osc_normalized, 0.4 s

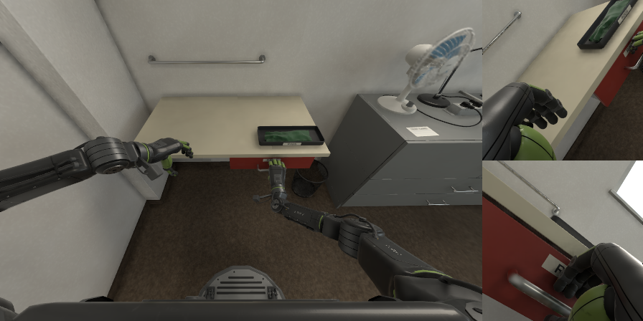R 621 -151 700, 85 0 -52, 52 -1 85, 27, tips 15 22 125, 21 64 124, 4 64 123, -12 70 121, -28 74 110. L 453 201 927, 20 -11 -97, -85 48 -22, 62, tips 15 -8 124, 21 -85 126, 4 -85 125, -13 -86 121, -28 -88 110. Base. Head 0 49. Camera 98 1 1346, 66 0 -75, 0 -100 0

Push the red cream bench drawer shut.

[-0.032, 0.006, 0.012, 0.000, 0.000, 0.000, -0.09, 0.001, 0.020, 0.004, -0.001, 0.057, 0.000, 0.001, 0.065, 0.003, 0.002, 0.013, -0.001, 0.005, 0.007, -0.002, 0.006, -0.001, -0.003, 0.000, 0.000, 0.000, -0.29, 0.000, 0.000, 0.000, 0.000, 0.000, 0.000, 0.000, 0.000, 0.000, 0.000, 0.000, 0.000, 0.000, 0.000, 0.000, 0.000, 0.000, 0.000, 0.000, 0.000]
